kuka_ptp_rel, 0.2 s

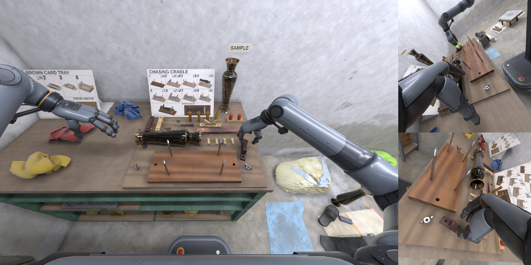R joints 30 63 -28 112 84 -77 -31, 525 -234 113, -5 -18 -98, 30 94 -19, 24, tips 17 27 123, 25 67 124, 6 68 124, -13 40 66. L joints 9 70 15 108 111 -99 -53, 458 377 236, -1 -1 -100, -17 99 -1, 96, tips 17 13 122, 29 -106 123, 6 -107 125, -18 -107 121. Torso joints 624. Base. Head 0 47. Camera 130 0 599, 68 0 -73, 0 -100 0

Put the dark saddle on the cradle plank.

R: PTP_REL {A1 0.01, A2 -0.05, A3 -0.05, A4 0.01, A5 -0.06, A6 0.01, A7 0.05}
R: GRIP(29.9)
